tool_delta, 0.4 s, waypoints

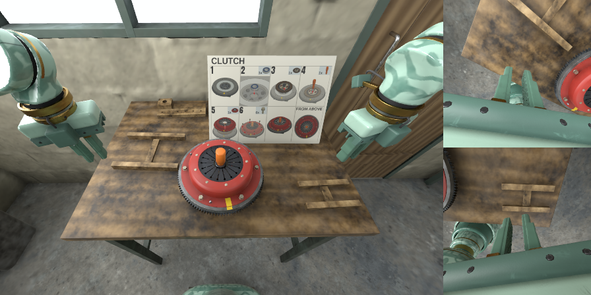R 288 319 248, 1 100 0, 95 -1 32, 17. L -286 318 246, 1 100 0, 94 -1 34, 17. Base. Head 0 50. Camera 514, 0 77 64, 100 0 0

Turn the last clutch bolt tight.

done
